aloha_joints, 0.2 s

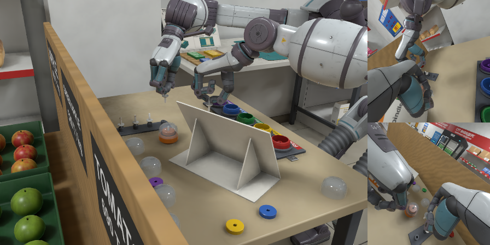R joints 130 35 -87 93 77 -56 25, 867 -5 124, 10 6 -99, 79 61 12, 0, tips 24 46 132, 28 67 135, 9 55 79. L joints 128 50 -85 111 79 -55 21, 762 76 107, 9 -8 -99, -72 69 -12, 0, tips 24 -46 133, 28 -67 135, 9 -55 79. Torso joints 297. Base. Camera 1214 885 477, -38 -82 -43, -91 42 1
[2.235, 0.871, -1.477, 1.932, 1.387, -0.959, 0.366, 0.00, 0.024, -0.046, 0.133, 0.028, -0.067, 0.135, 0.009, -0.055, 0.079, 2.274, 0.616, -1.510, 1.623, 1.343, -0.971, 0.432, 0.00, 0.024, 0.046, 0.132, 0.028, 0.067, 0.135, 0.009, 0.055, 0.079, 0.297, 0.000, 0.000, 0.000]

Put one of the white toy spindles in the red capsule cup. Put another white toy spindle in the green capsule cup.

[2.238, 0.969, -1.462, 2.006, 1.448, -0.972, 0.312, 0.00, 0.025, -0.050, 0.131, 0.028, -0.063, 0.133, 0.009, -0.055, 0.079, 2.312, 0.647, -1.540, 1.787, 1.254, -1.025, 0.663, 0.00, 0.025, 0.051, 0.130, 0.028, 0.063, 0.133, 0.009, 0.055, 0.079, 0.295, 0.000, 0.000, 0.000]
